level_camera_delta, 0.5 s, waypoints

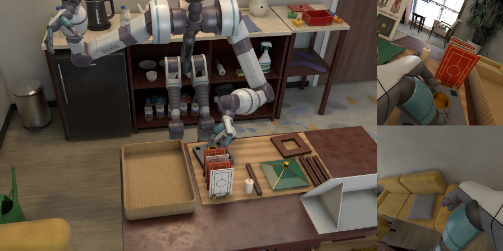R -557 759 1610, 45 58 -68, -89 29 -34, 119, tips 21 -14 152, 30 130 154, 6 130 155. L 133 1165 1353, -64 62 -47, -59 1 81, 23, tips 23 -31 153, 22 -92 155, 9 -56 78. Base. Camera 2015, 1 61 79, 100 -1 0

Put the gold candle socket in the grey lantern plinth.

R500500500t500500500 L500506500500500500486t500496499i500504499m500500500 B500500500
